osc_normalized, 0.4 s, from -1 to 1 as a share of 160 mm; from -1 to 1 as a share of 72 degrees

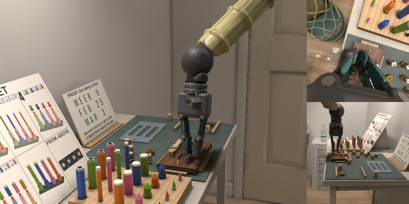R 547 145 840, -15 17 -97, 77 64 -1, 14. Camera -220 688 1236, 84 -47 -27, -49 -87 -3

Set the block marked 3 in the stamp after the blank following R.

[0.003, 0.000, -0.036, 0.000, 0.000, 0.000, 0.79]
